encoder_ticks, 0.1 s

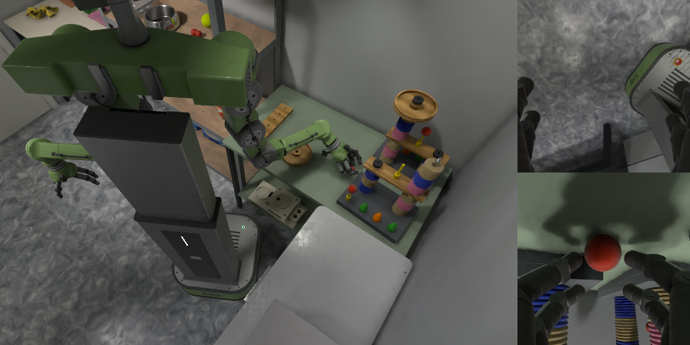R joints 50 6 -2 78 117 72 141, 261 -649 778, -21 -69 -69, 96 -29 0, 39, tips 19 -27 147, 18 27 147, -18 27 147, -18 -28 147. L joints 102 -18 29 95 130 135 148, 12 508 842, 0 0 -100, 51 -86 0, 126, tips 18 74 147, 18 -74 147, -18 -74 147, -18 74 147. Torso joints 775. Base. Camera -546 -357 1942, 53 9 -84, 12 -99 -3
2618,2118,2025,2939,3374,2870,3657,39,19,-27,147,18,27,147,-18,27,147,-18,-28,147,3214,1843,2379,3130,3522,3584,3731,126,18,74,147,18,-74,147,-18,-74,147,-18,74,147,775,0,0,2048

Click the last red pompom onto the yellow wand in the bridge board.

2619,2117,2025,2940,3375,2868,3656,36,19,-24,147,18,24,147,-18,25,147,-18,-25,147,3214,1843,2379,3130,3522,3584,3731,126,18,74,147,18,-74,147,-18,-74,147,-18,74,147,775,0,0,2048
